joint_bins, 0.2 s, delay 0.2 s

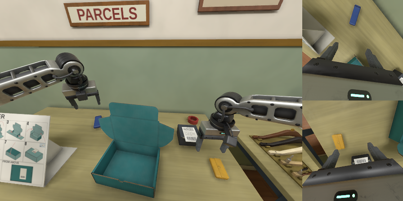R joints 104 26 -110 92 -77 76 45, 467 -93 166, -1 0 -100, -30 95 0, 88. L joints 114 83 -96 110 -105 99 -109, 412 469 288, 27 31 -91, 75 -66 0, 84. Torso joints 403. Base. Camera 126 33 526, 83 32 -46, 36 -93 0

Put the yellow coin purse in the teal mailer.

128 127 128 127 128 128 128 203 128 129 128 129 127 127 128 195 128 136 128 122
